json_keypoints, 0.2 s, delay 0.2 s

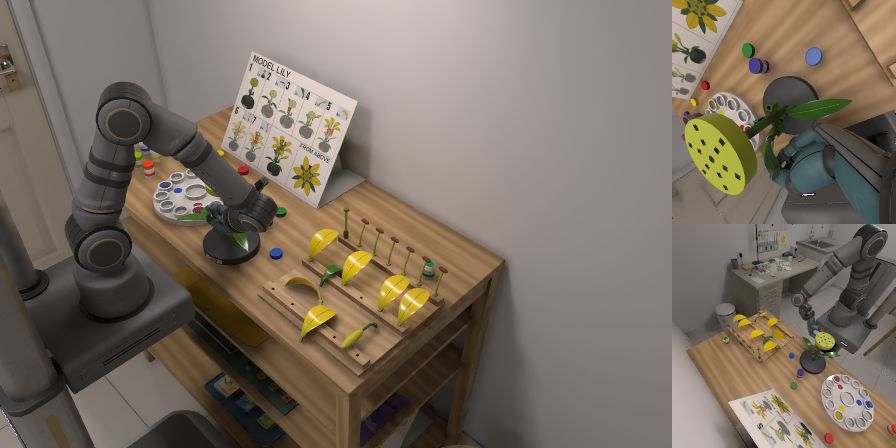R 322 29 155, -11 99 0, 13 1 -99, 0, tips 13 34 103, 17 47 104, 3 44 99. Base. Camera -243 -942 1022, 54 55 -64, 71 -70 0
{"arm": {"points": [335.9, -90.6, 156.0, 321.1, 28.5, 165.3, 323.6, 28.7, 145.5], "thumb": [13.4, 34.3, 102.5], "index": [17.5, 47.3, 103.7], "middle": [3.1, 44.3, 99.2]}, "base": [0.0, 0.0, 0.000]}

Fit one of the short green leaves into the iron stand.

{"arm": {"points": [336.0, -90.9, 151.6, 321.3, 28.2, 160.9, 323.8, 28.4, 141.0], "thumb": [13.9, 46.3, 97.5], "index": [17.3, 41.4, 101.4], "middle": [3.7, 40.0, 96.8]}, "base": [0.0, 0.2, 0.000]}
